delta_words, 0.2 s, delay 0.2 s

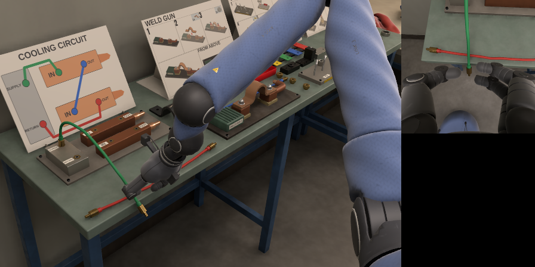R -112 788 899, -41 85 33, 69 4 73, 27, tips 0 -26 159, 15 25 160, -15 24 160. Base. Camera 856, 3 56 83, 100 -5 0

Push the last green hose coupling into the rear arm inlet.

R left 14 down 5 near 12 cw 3 close 1t500500500i500500500m500500500 B500500500
